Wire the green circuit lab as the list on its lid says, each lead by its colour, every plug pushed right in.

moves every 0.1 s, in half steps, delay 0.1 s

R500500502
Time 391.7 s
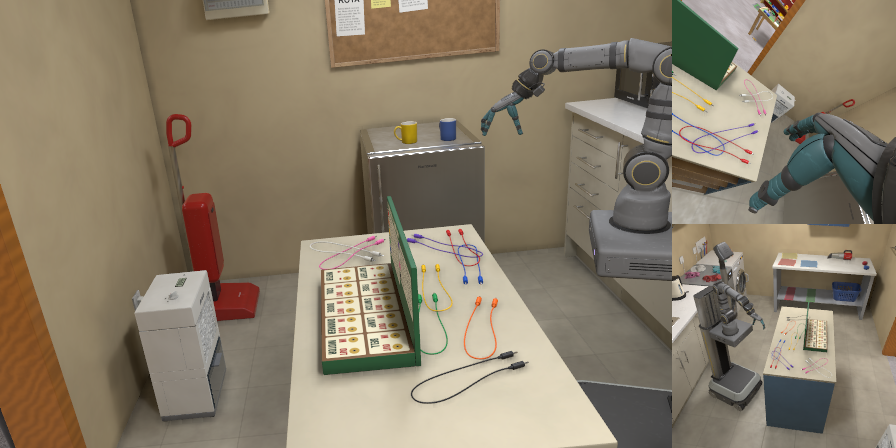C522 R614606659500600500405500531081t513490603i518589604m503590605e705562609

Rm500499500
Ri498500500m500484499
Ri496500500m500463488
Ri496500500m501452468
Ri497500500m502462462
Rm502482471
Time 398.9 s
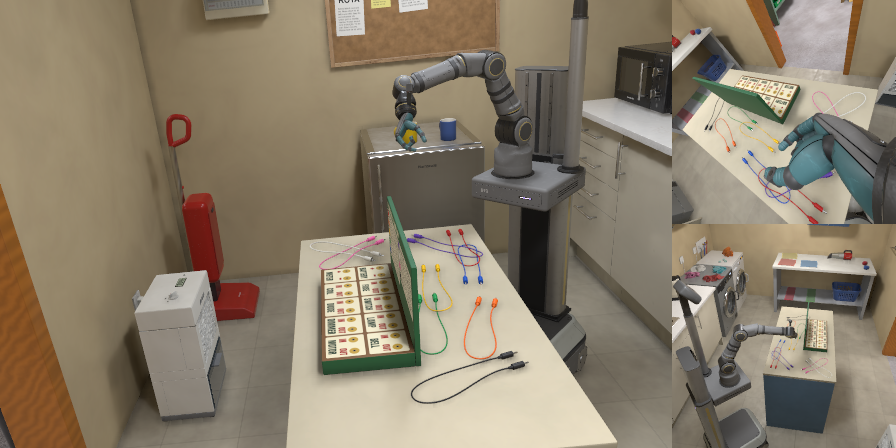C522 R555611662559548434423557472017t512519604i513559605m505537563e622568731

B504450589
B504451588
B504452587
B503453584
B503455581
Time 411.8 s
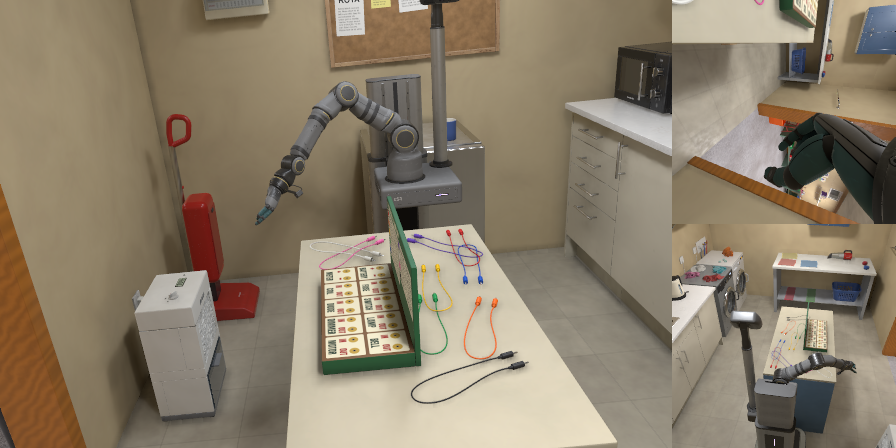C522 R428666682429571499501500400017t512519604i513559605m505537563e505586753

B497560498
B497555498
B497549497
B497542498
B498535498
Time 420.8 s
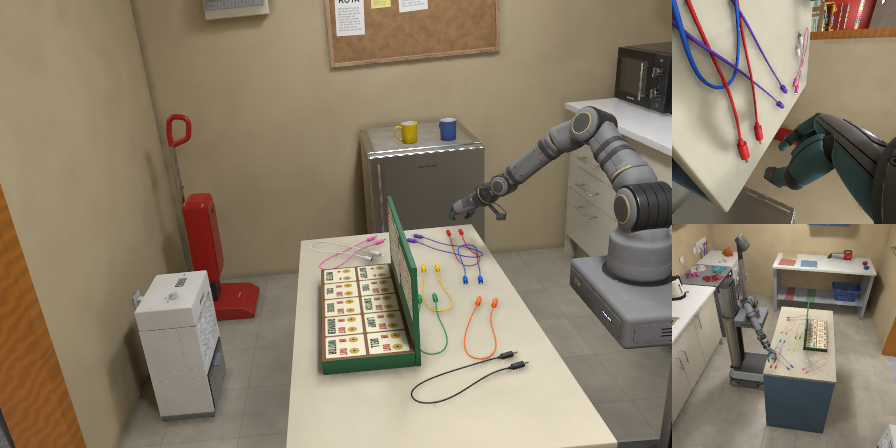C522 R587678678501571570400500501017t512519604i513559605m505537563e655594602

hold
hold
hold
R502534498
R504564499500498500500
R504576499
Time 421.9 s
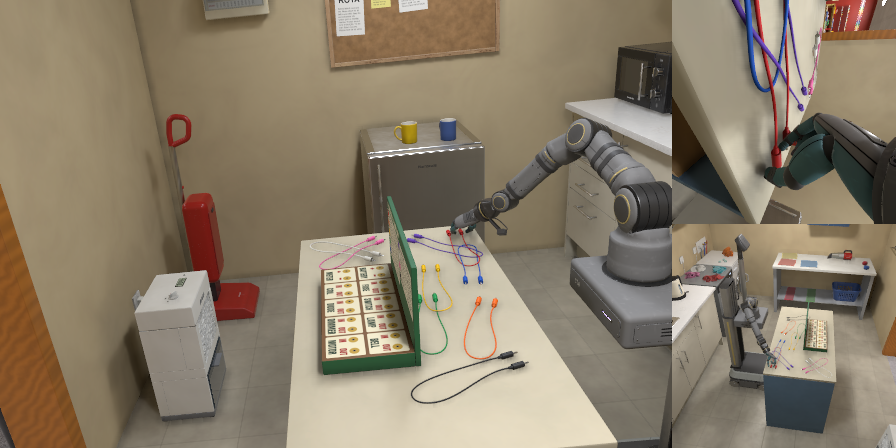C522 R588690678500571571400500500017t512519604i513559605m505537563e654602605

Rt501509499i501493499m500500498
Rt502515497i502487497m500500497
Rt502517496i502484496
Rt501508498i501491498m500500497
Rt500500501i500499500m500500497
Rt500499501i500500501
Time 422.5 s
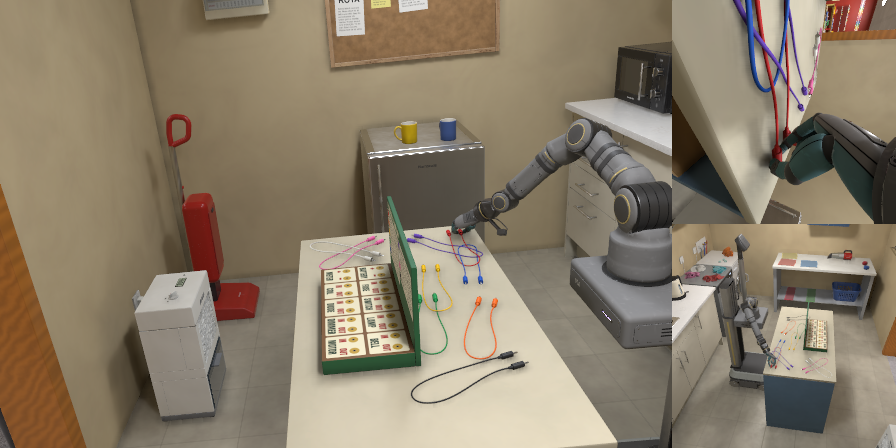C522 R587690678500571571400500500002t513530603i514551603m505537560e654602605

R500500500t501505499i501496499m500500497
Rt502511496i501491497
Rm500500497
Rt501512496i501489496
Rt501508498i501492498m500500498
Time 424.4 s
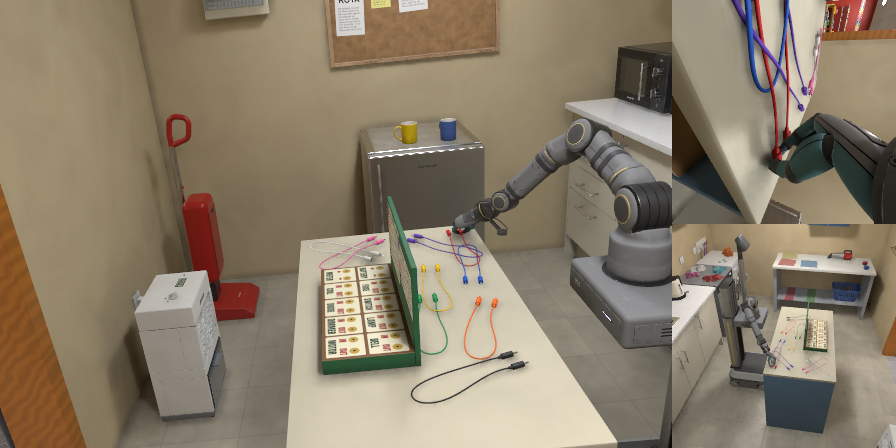C522 R588690678500571571400500500003t513529604i513551604m506538553e654602605

R494414485515496494500i500496499
R489382468520498489500i500495499
R482358450525498486500
R477348435529500485500t500505499i501494499m500500501
R474344429531502485500t500507498i501492498
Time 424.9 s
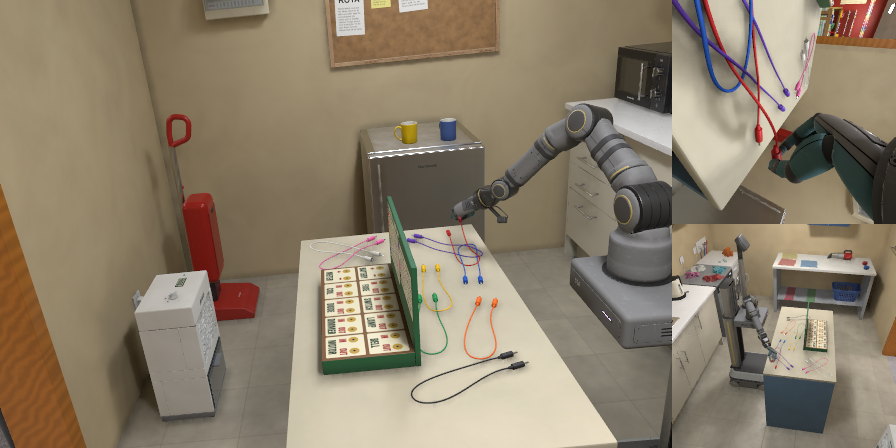C522 R587677676501565576400504498003t513529604i513551605m506538553e650589597

R474342425533504485500t501509497i502491497
R474342425534506490500t501511496i502490496m500500499e476418358
R475342423536508494500t501512496i502488496m500500499e495434365
R475344423534508502500t502514495i502487495
R475346423533508508500
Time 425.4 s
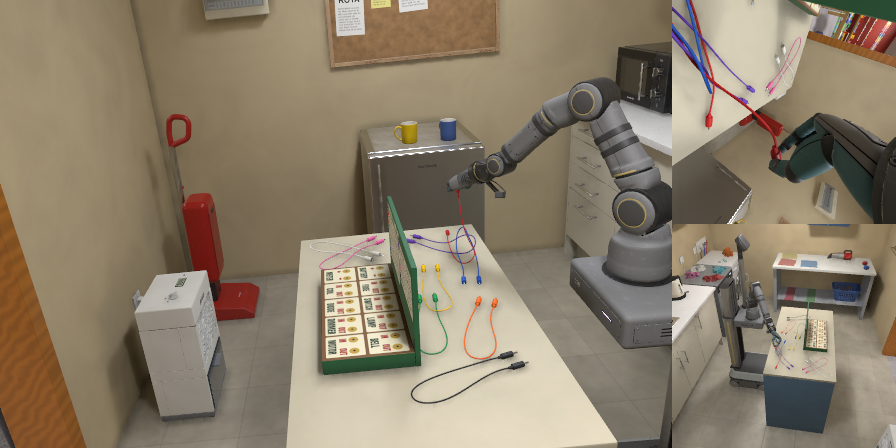C522 R581644661508545589401513502002t513530604i514550605m506538553e642570571

R474346425530508515500i502486495
R474346425529510521500
R476346427525512531500
R476346425522512538500t501509497i501492497
R475350421516510547500t501506498i501494498
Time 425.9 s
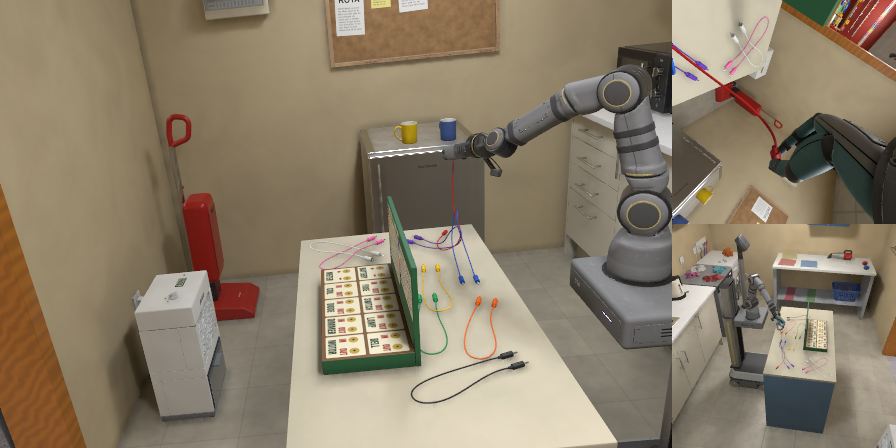C522 R576613647509527596400502509001t513530604i513550605m506538553e650563553

R475354410511510555500t501507498i501493498
R474366394506508562500t501509498i502491497
R477382376498506569500t501511497i502489496
R477406360491504574500t501513496i502487495
R480424346485500577500t502514495i502486495
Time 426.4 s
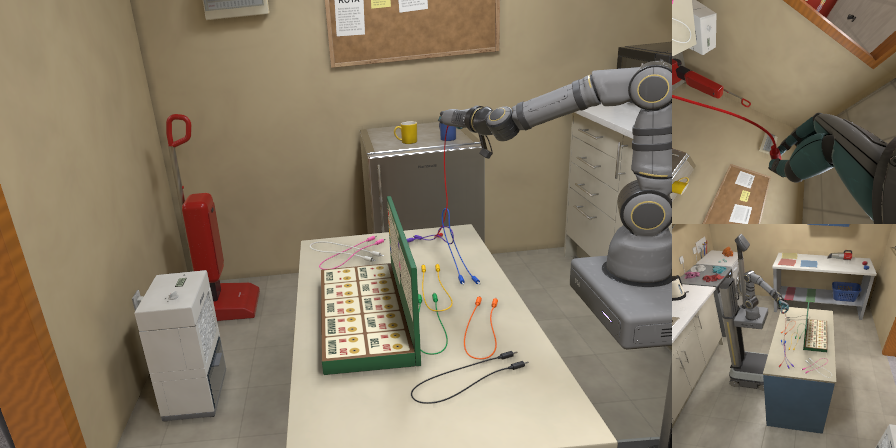C522 R571586629507523597407466514002t512530604i514550605m506538553e661561546

R481440340480496580500i502486494
R484448335478492583500
R486452335475488587500
R486454335473482589500
R487456338471474588500
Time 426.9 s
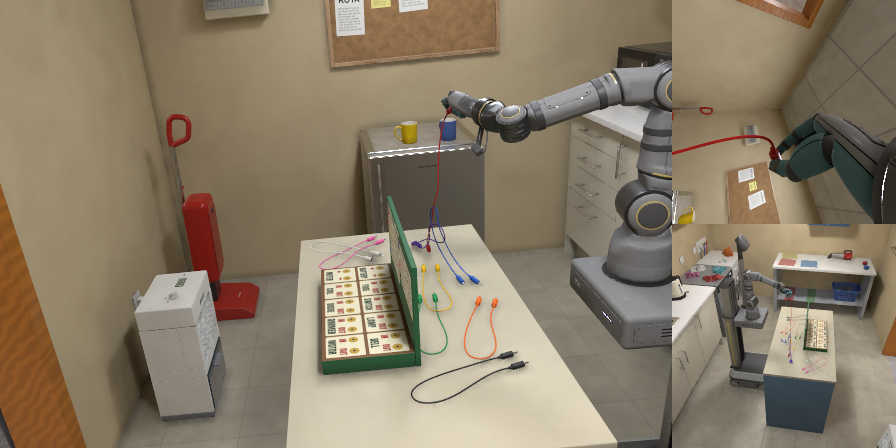C522 R567574601491533594433428519001t512530604i515549605m506538553e668561543

R487456339469468586500
R489458342467460584500
R487458341466454579500t504515494i501487495
R487458341465448575500
R487458341464444569500
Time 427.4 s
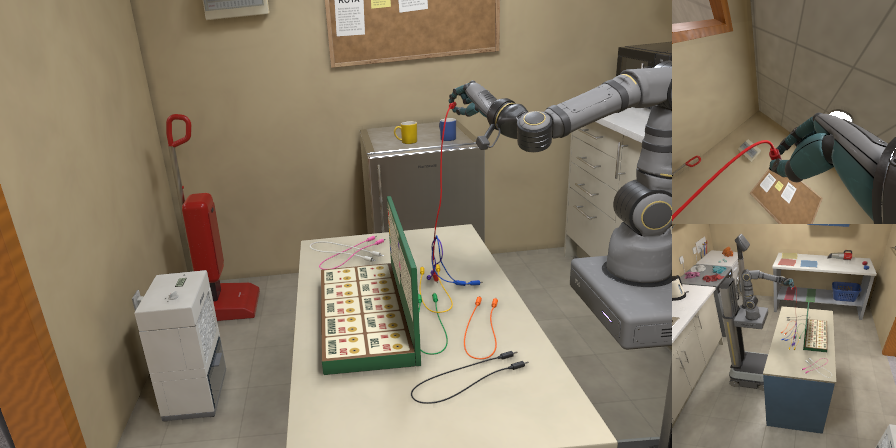C522 R563565566449534579482406529001t512530604i515549605m506538553e669561543

R485458341463440563500
R485458341462438554500
R483458341464436547500
R483458341465438541500
R483458341466440535500
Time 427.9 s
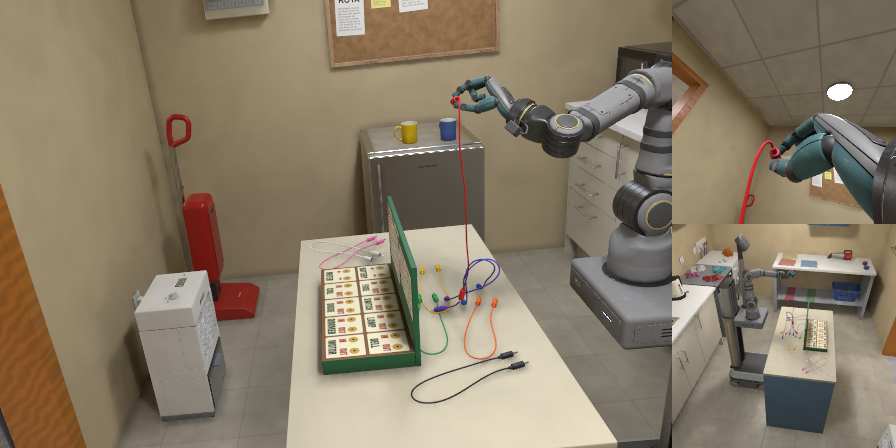C522 R559556534413520545505413550001t512530604i514550605m506538553e666561542

R480458342467442529500
R480460344470448523500
R482462357472454520500
R485470386477464514500
R488478419484476511500
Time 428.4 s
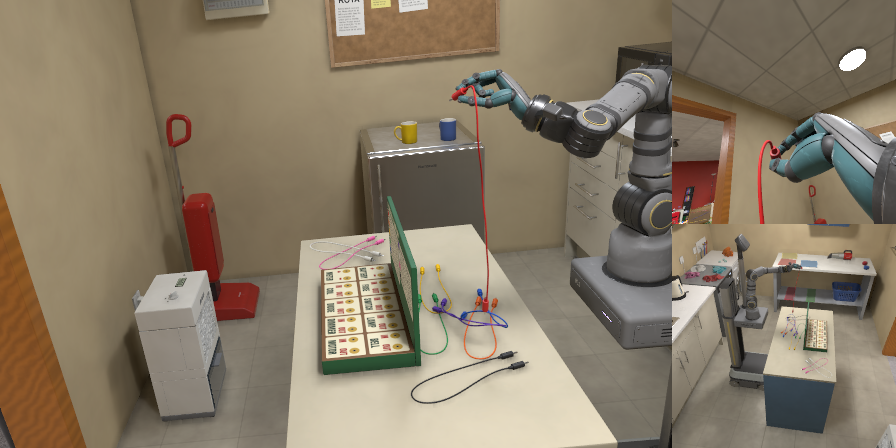C522 R555548502401507507499427568001t512530604i514550605m506538553e656562539

R493488456491486507500
R496494479
Rt504511496i501490496
Rt503506498i500494498
Rt503505499i500495499
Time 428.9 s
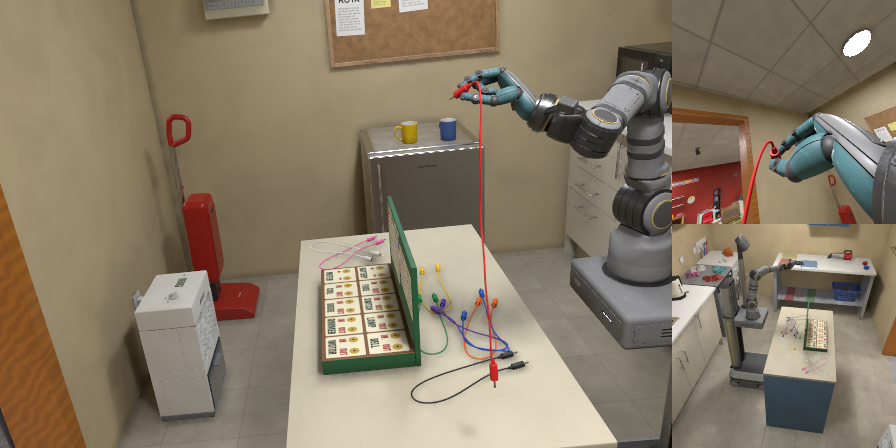C522 R554545491400503496495432573001t513530604i514550605m506538553e651563537

hold
Rt501506498m500500501
R499498504t500507498i501493498
R499498506
R499498508
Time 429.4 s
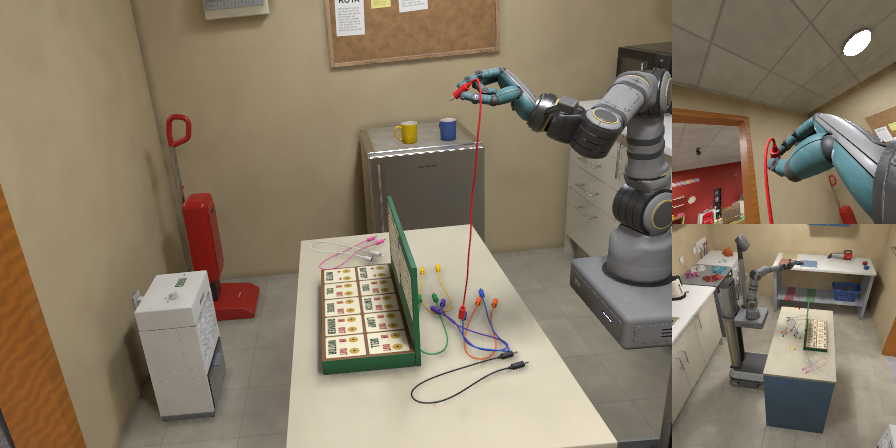C522 R554545491400502495495432573002t514530604i513551605m506538553e651563537

hold
hold
hold
hold
hold
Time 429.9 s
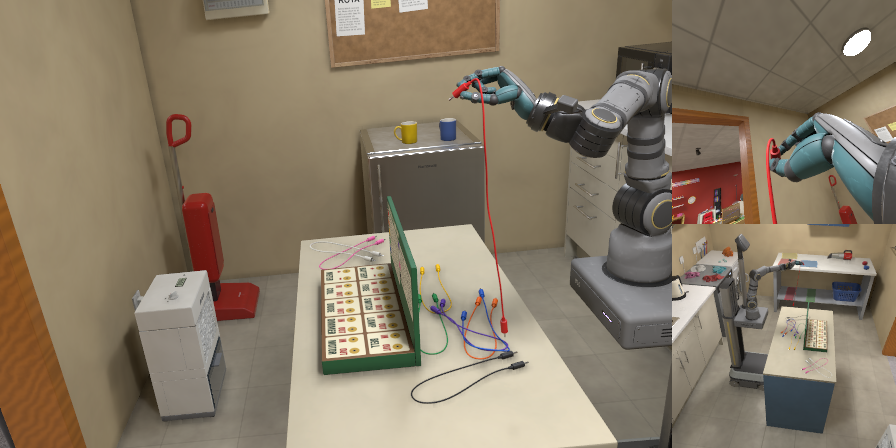C522 R554545491400502495495432573002t513530604i513551605m506538553e651562537

hold
hold
hold
hold
hold
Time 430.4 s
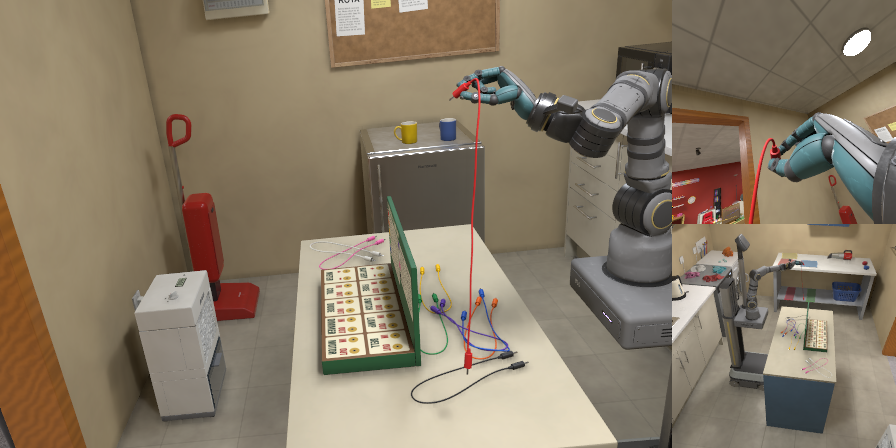C522 R554545491400502495495432573002t513530604i513551605m506538553e651562537

hold
hold
hold
hold
Rt499506498i501492497
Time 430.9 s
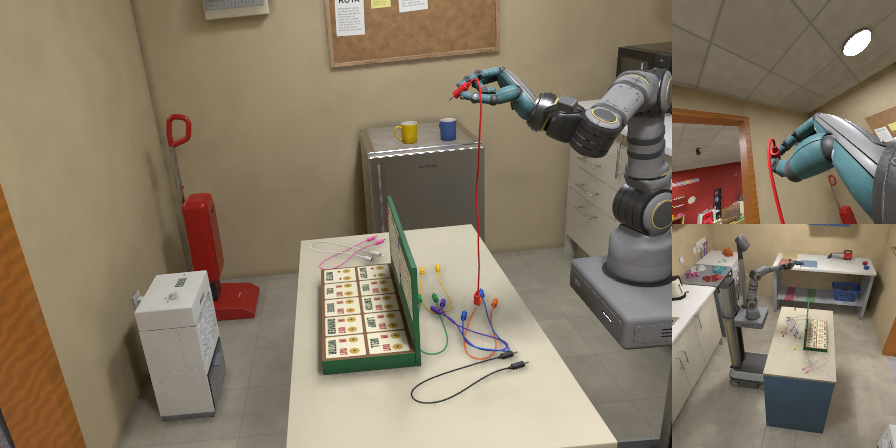C522 R554545491400503495495432573002t513530604i513551605m506538553e651562537

hold
hold
hold
Rt502508498i501494498
hold
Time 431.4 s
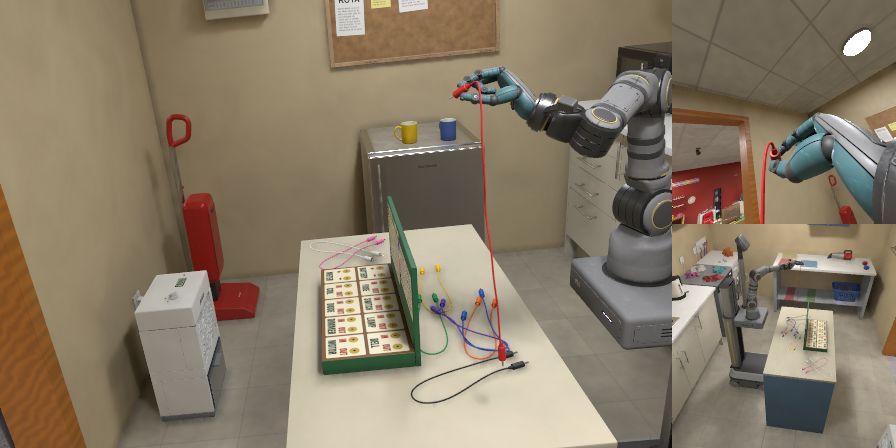C522 R554545491400503495495432573002t512529604i513550605m506538553e651562537

hold
hold
hold
hold
hold
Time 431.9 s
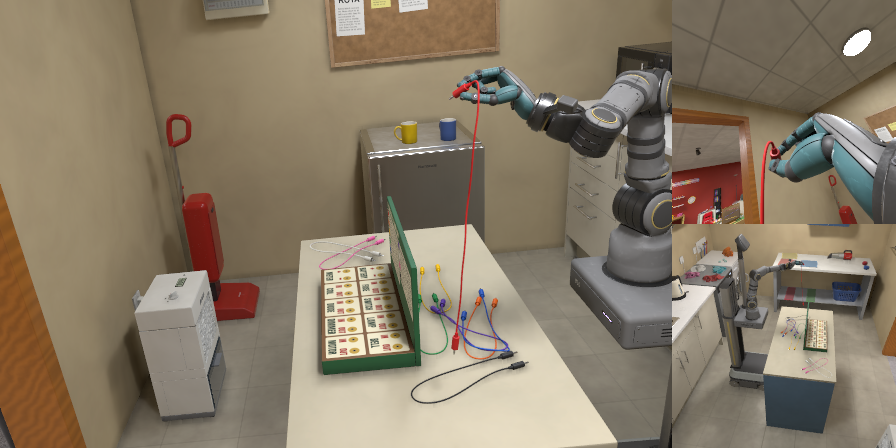C522 R554545491400503495495432573002t512529604i513550605m506538553e651562537

hold
hold
hold
hold
hold
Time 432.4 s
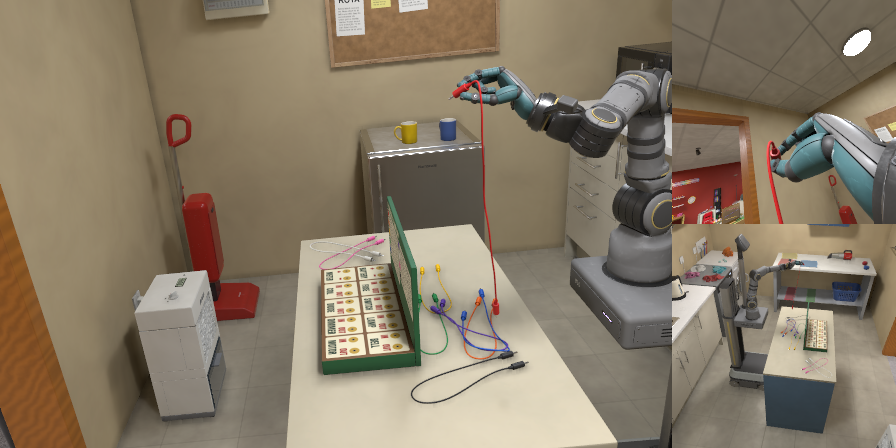C522 R554545491400503495495432573002t512529604i513550605m506538553e651562537

hold
hold
hold
hold
hold
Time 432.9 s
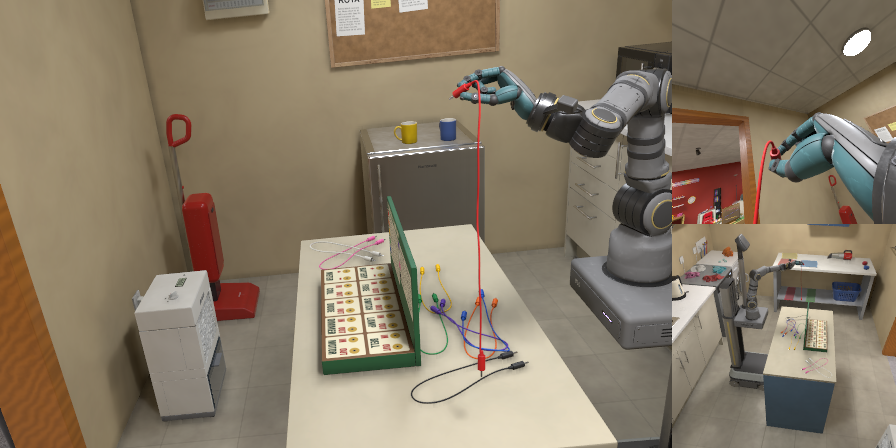C522 R554545491400503495495432573002t512529604i513550605m506538553e651562537

hold
B500501500
B500506500
B499515500
B498525500
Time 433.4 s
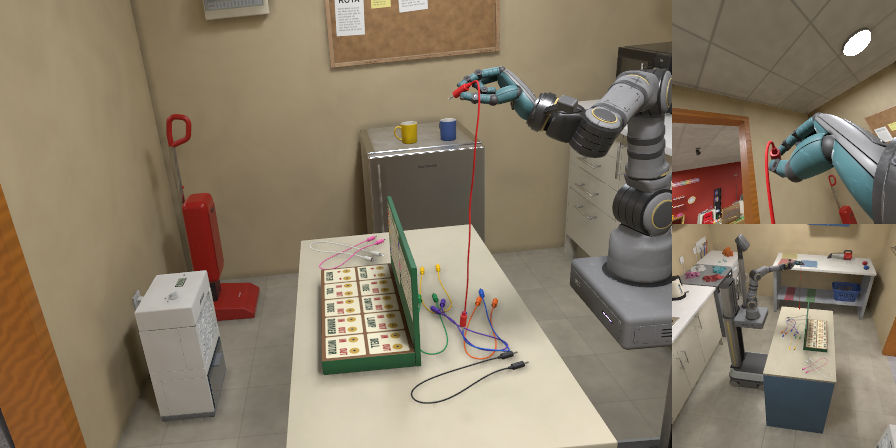C522 R554545491400503495495432573002t512529604i513550605m506538553e651562536

B497535500
B496545500
B495553500
B495560500
B495565500
